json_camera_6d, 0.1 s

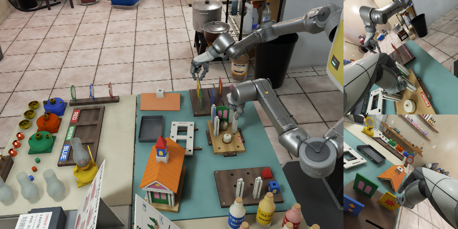R 138 -191 1600, -7 77 63, -100 -2 -9, 4, tips 16 36 135, 17 65 135, 7 47 80, -11 43 71. L 284 0 1349, 6 75 65, 8 65 -76, 4, tips 16 -37 134, 17 -66 135, 7 -49 68, -11 -47 60. Base. Camera 1008, -5 -77 -64
{"right": {"position": [0.138, -0.191, 1.600], "rotation": [0.059, 0.633, -0.772, -0.996, -0.017, -0.091], "gripper": 0.004, "thumb": [0.016, 0.036, 0.135], "index": [0.017, 0.065, 0.135], "middle": [0.007, 0.047, 0.080], "ring": [-0.011, 0.043, 0.071]}, "left": {"position": [0.284, 0.000, 1.349], "rotation": [0.995, -0.098, 0.024, 0.082, 0.650, -0.756], "gripper": 0.004, "thumb": [0.016, -0.037, 0.134], "index": [0.017, -0.066, 0.135], "middle": [0.007, -0.049, 0.068], "ring": [-0.011, -0.047, 0.060]}, "base": [0.000, 0.000, 0.000]}

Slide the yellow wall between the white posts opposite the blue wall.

{"right": {"position": [0.138, -0.191, 1.602], "rotation": [0.059, 0.633, -0.772, -0.996, -0.017, -0.091], "gripper": 0.003, "thumb": [0.016, 0.036, 0.135], "index": [0.017, 0.065, 0.135], "middle": [0.007, 0.047, 0.081], "ring": [-0.011, 0.043, 0.071]}, "left": {"position": [0.284, 0.000, 1.349], "rotation": [0.995, -0.098, 0.023, 0.082, 0.650, -0.756], "gripper": 0.000, "thumb": [0.018, -0.056, 0.127], "index": [0.020, -0.046, 0.128], "middle": [0.007, -0.049, 0.068], "ring": [-0.011, -0.046, 0.061]}, "base": [0.000, 0.000, 0.000]}
